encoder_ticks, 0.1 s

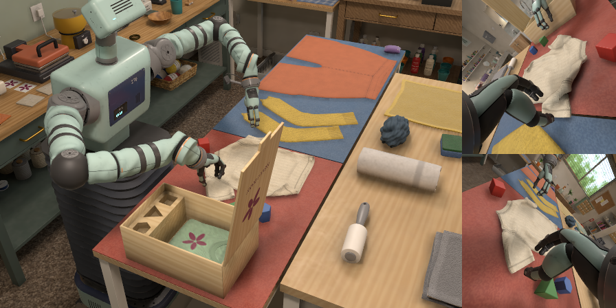R joints 85 68 -77 115 109 -46 3, 463 -95 86, 2 6 -100, 32 95 6, 38, tips 13 14 104, 18 65 105, 4 65 105. L joints 32 89 -27 126 104 -53 9, 426 260 78, 4 -4 -100, -65 76 -5, 39, tips 13 -13 105, 18 -64 105, 4 -65 105. Torso joints 219. Base. Camera 1076 -1083 1004, -39 71 -58, 89 46 -3
3017,2825,1167,3360,3287,1521,2077,38,13,14,104,18,65,105,4,65,105,2409,3065,1745,3485,3236,1444,2151,39,13,-13,105,18,-64,105,4,-65,105,219,0,0,2048

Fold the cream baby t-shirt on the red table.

2972,2804,1185,3325,3344,1513,1939,38,13,14,104,18,65,105,4,65,105,2373,3064,1735,3518,3120,1488,2241,39,13,-14,104,18,-65,105,4,-65,105,219,0,0,2048
